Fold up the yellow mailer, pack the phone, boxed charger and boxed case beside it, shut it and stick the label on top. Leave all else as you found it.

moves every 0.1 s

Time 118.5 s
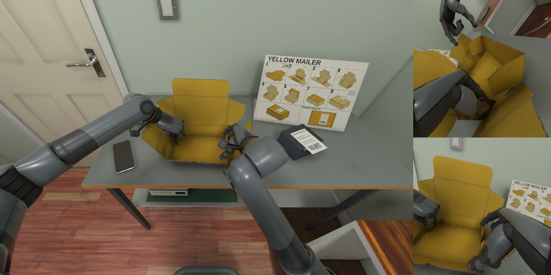C546 R523608343462588527529483594054t516499623i528594625m506544575r487540567e571623245 L473626371501596526400500506000t518463623i524448625m506449624r486457557e403579288 E500547

hold
Lt501486495m500500499
Rt500496500i501505498m500501504r500500501
Rt500485498i502517494m500511522r500501512
Rt500475492i503526488m500543539r499522539
Rt501473487i503525487m500574531r495565545
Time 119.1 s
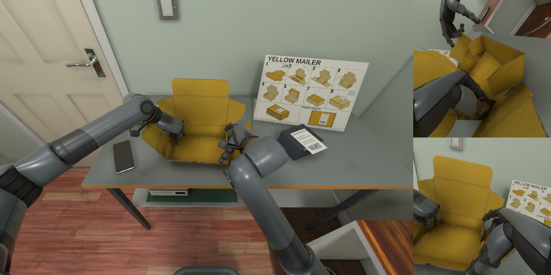C546 R523608343462588527529483594093t516481619i530614617m506566607r487548594e571623245 L473626371501596526400500506000t517463623i524448625m506448624r486457557e403579288 E500547

Rt501477485i502521486m500572512r493584525
Rr494565502
Rm500520493r497530491
Rm500509496r499513493
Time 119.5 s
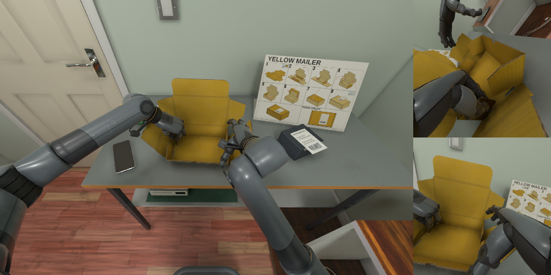C546 R523608343462588527529483594096t517463607i532630606m506627609r480624608e571623245 L473626371501596526400500506000t517463623i524448625m506448624r486457557e403579288 E500547

hold
R500503502t500502501i500497502m500498502r500500501
R499511502501501499500t500506506i499492508m500491508r501491508
R498520503503501498500t500511509i499488510m500488510r501489509
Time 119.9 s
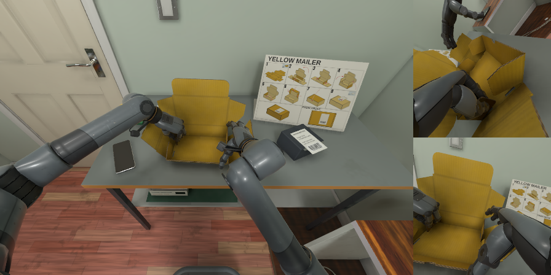C546 R523611344463588529529482594096t517467610i531626611m506625613r480624610e571623244 L473626371501596526400500506000t517463623i524448625m506448624r486457557e403579288 E500547

R498524504503502498500t500511508i499488509m500489508r501490508
R498524504503502499500t499506504i499493505m500494504r501495504
R498520509i500496503m500497502r500497502
R499515514501501500500
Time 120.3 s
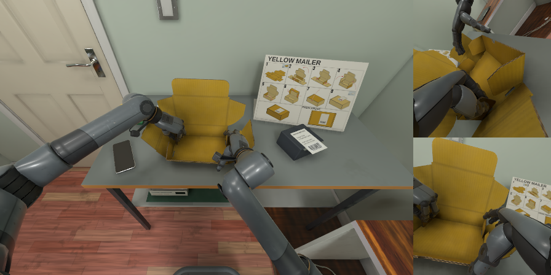C546 R522620346465588533531478592096t517475616i530616618m506617619r481616616e572623239 L473626371501596526400500506000t517463623i524448625m506448624r486457557e402579288 E500547

R500508519t500501500
R501503520498499500500t500503500
R502503519496498500500t500501501i500496502m500498501r501495503
R503506517494497501500t500501500i500500499m500499500r500499500
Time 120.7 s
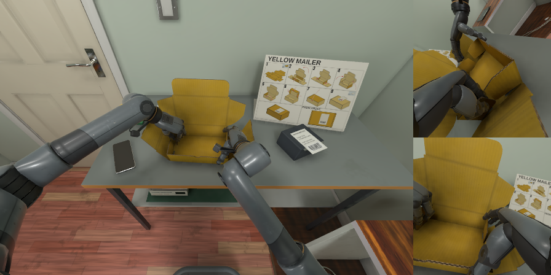C546 R522622354465589529529481594096t517476617i530614619m506616620r481614617e571623245 L473626371501596526400500506000t517463623i524448625m506448624r486457557e403579288 E500547

R503510512492497502500t500501500i500500499m500500499r500501499
R502515506491496502500t500503500i500502499m500501500
R500518504491496501500t500501501i500498501m500499501r500497502
R499512503493497501500t500503502i500496502m500497501r501494504 L499508501
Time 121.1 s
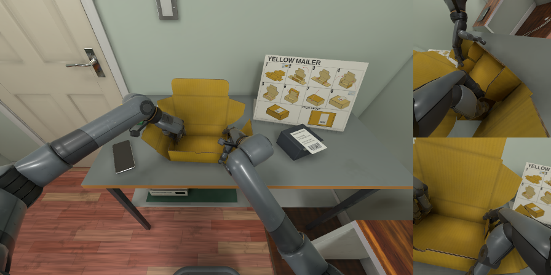C546 R523626356461591517525493596096t517478617i530614619m506618618r481614617e572622250 L473626371501596526400500506000t517463623i524448625m506448624r486457557e402579288 E500547

R498507502496498501500
R497504501t500504502i500497502m500495502
hold
Rm500496502 L499509501
hold
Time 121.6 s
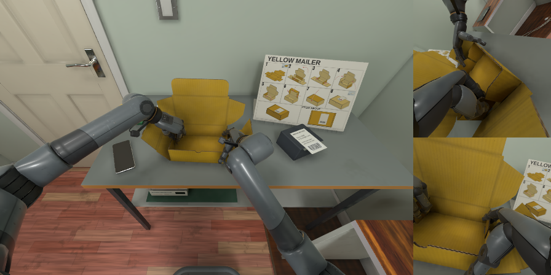C546 R523627356461591516525494597096t518481619i530611621m506618619r482610620e571622251 L472627371501596526400500506000t517463623i524448625m506448624r486457557e402579288 E500547

Rt499505501i500496502m500493504r500496501
R497505501t499504501
R497507501t499502500i500497501m500493503
R497507501t500499499
R497507501i500499500m500494502
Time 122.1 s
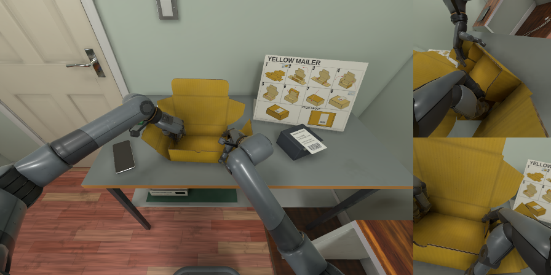C546 R524627356461591516525493596096t517483619i529608622m506617620r482606621e571622251 L472627371501596526400500506000t517463623i524448625m506448624r486457557e402579288 E500547

Rt500498499
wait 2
Rt500499500i500501500m500495502
R497507500
R497508501
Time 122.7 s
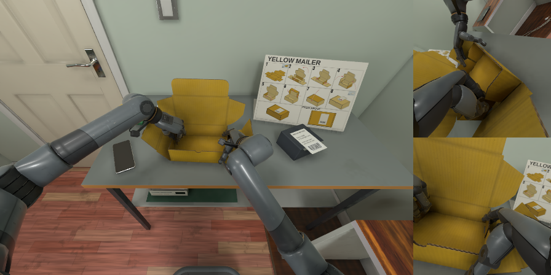C546 R524627356461591517525493596096t517481618i530610621m506617620r482606621e572622250 L472627371501596526400500506000t517463623i524448625m506448624r486457557e402579288 E500547

R497508501
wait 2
Lt500493498i499506498
Lt500499500i500501500
Lt500501500i500499500m500499500
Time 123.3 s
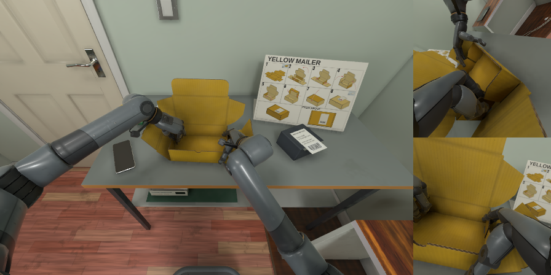C546 R524627356461591517525492596096t517481618i530611621m506617620r482606621e572622250 L472627371501597526400500506000t517464624i524447626m506448624r486457557e402579288 E500547

Lt500502500i500499500m500498500
Lt500502499i500495500m500497500
Lt500502499i500498499m500496500
Lt500508500i501486499m500490501r500501504
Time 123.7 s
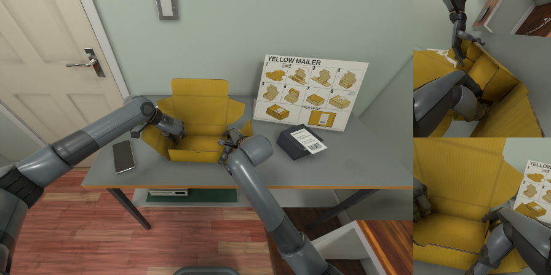C546 R524627356461591517525492596096t517481618i530611621m506617620r482606621e572622250 L472628370501597526400500506005t517467623i524446626m506445624r486457557e403579288 E500547

Lt500514500i502483499m500485501r500502506
Lt500516501i502483500m500482501r500502507
Li501487500r500501505
Lt500509500r500500504
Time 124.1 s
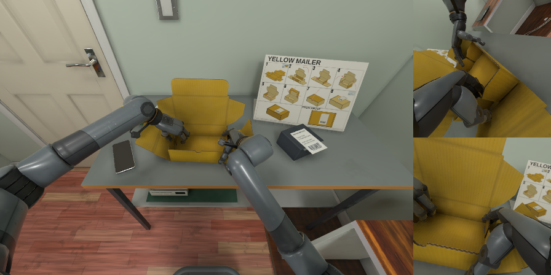C546 R523627356461591517525492597096t517481618i530611621m506617620r482606621e572622250 L472628370501597526400500506038t517481624i526427625m506426625r487460564e403579288 E500547

Lt500506500
Lt500505500i500499500r500500502
Lr500500502
hold
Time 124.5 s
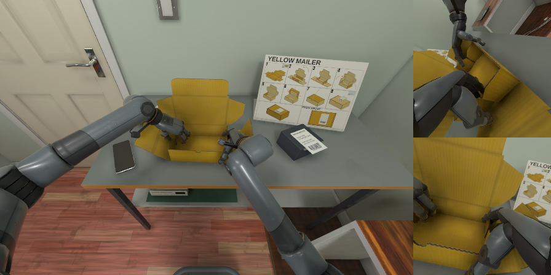C546 R523627356461591517525492597096t517481618i530611621m506617620r482606621e572622250 L472628371501597526400500506043t517485624i526425625m506425625r487459566e403579288 E500547

Lr500500502
L500496502t501501500
L500485502r500501502
L499476501t500498500r500501500
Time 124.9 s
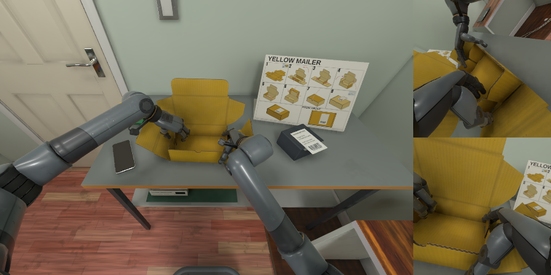C546 R524627356461591517525492597096t517481618i530611621m506617620r482606621e572622250 L472624370501597526400500506044t517486624i526425625m506425625r487460568e402578288 E500547

L499473501499500499500t500496500r500500499
L496470501497500499500
L490466500494499499500t500497500
L482463499491498498500
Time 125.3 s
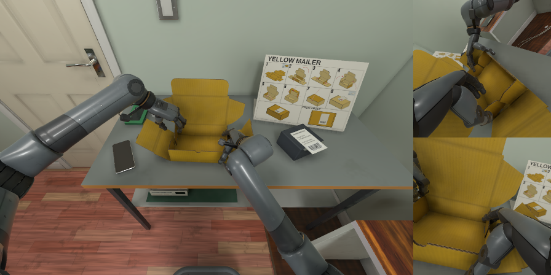C546 R523627356461591517525492597096t517481618i530611621m506617620r482606621e572622250 L469609370503598520400502505041t517482624i526425625m506425625r487460567e401573289 E500547

L476463498488498497500
L470467496487499497500
R498506500 L466474493489499497500
R498505500 L465481493491499498500
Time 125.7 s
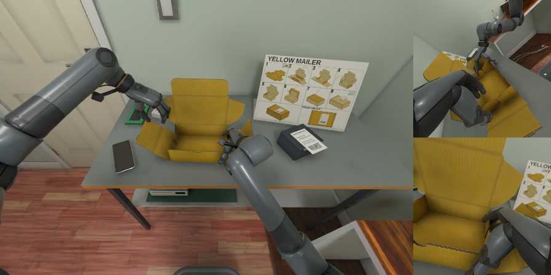C546 R523627356461591517525492597096t517481618i530611621m506617620r482606621e572622250 L456595366507600504400507503040t517482624i526425625m506425625r487460567e398566289 E500547

R498504500 L470487494493500499500e492488495
L481492496
L492497499498500500500
hold
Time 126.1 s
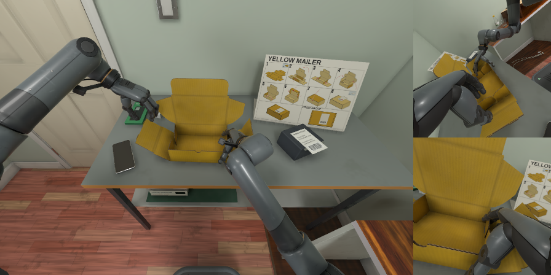C546 R523627356461591516525493597096t517481618i530610621m506617620r482606621e572622250 L449592364508600499400508502040t517482624i526425625m506425625r487460567e395563287 E500547

L500501501
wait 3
L501500500
L501499498
hold
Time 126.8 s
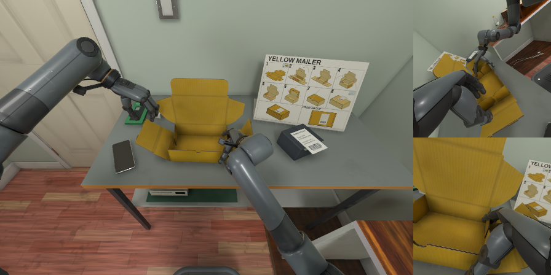C547 R523627356461591516525493597096t517481618i530610621m506617620r482606621e572622250 L449592364507600499400508503040t517482624i526425625m506425625r487460567e395562287 E500547

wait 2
Li500499500
Lt500505501i501494501m500497500r500501502
Lt499515501i502483501m500488501r500500518
Lt500524500i502478500m500478501r500485542
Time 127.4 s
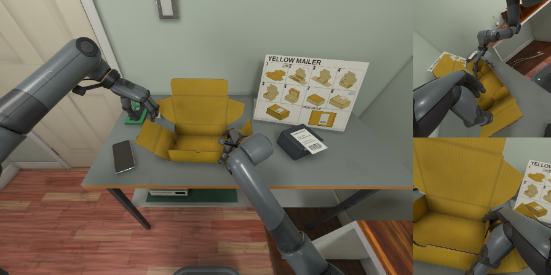C547 R523627356461591516525493597096t517481618i530610621m506617620r482606621e572622250 L449592363508600499400508502050t517487625i527418626m506421625r487461571e395562287 E500547

Lt500524498i502479499m500477501r497453552
Lt501518497m500479499r495440536
Li501492498r496452513
Lt500504499
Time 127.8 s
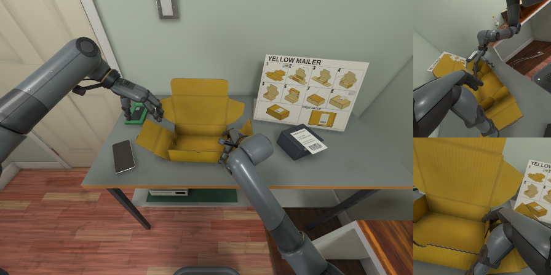C547 R523627356461591516525493597096t517481618i530610621m506617620r482606621e572622250 L449592363508600499400508502096t517511622i529397624m506395625r483406623e395562287 E500547

Li500497499m500498499r499487498
L495502501t500497501i500503500m500503499r500501499
R498504499 L482508502t500491502i499508501m500509500r501509499
R498503499 L469514502t500489501i499513500m500512500
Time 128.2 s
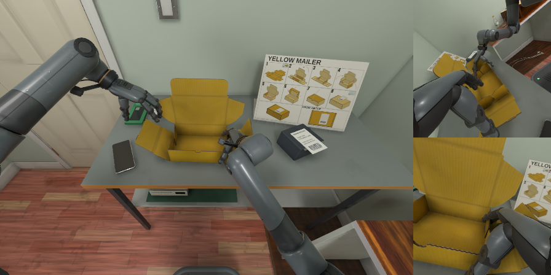C547 R523627356461591516524493597096t517481618i530610621m506617620r482606621e572622250 L446593364507600499400508502095t517510623i528400625m506397624r483401621e394563286 E500547

R499502500 L460518502500499501500t500489501i499512500m500513500r501511500
L457521502501499501500t500489500i499510500m500512500r501512500
R499502499 L458524502t500489500i499511500m500512500r501512500
L466528502t500489500i499510500m500512500r500505500
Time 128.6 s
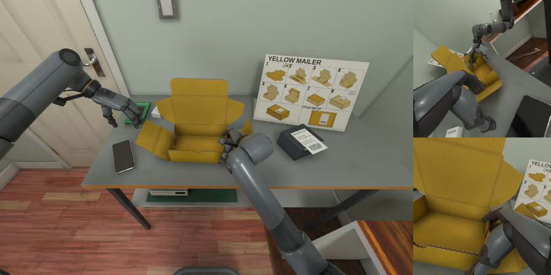C547 R523627356461591516524494597096t517481618i530610621m506617620r482606621e572622250 L428602364507600500400507501065t517495624i527415625m506412625r484416621e392564282 E500547

L485533501t500490500i500504500m500505500r500505500
L503530500500500499500t500497500i500503500m500505500e502509499
L517516499500499496500t500497500
L525501499500499493500t499500500m500501500
